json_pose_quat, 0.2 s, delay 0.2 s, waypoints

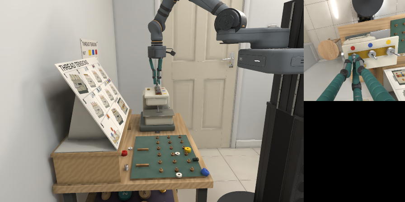R 510 -275 221, 0 0 -100, -54 84 0, 11. Base. Camera 561 832 413, -2 -96 -26, -100 2 -2
{"arm": {"position": [0.510, -0.275, 0.221], "rotation": [0.001, -0.280, 0.960, -0.001], "gripper": 0.011}, "base": [0.000, 0.000, 0.000]}

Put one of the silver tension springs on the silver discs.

{"arm": {"position": [0.510, -0.276, 0.221], "rotation": [0.002, -0.284, 0.959, -0.002], "gripper": 0.022}}
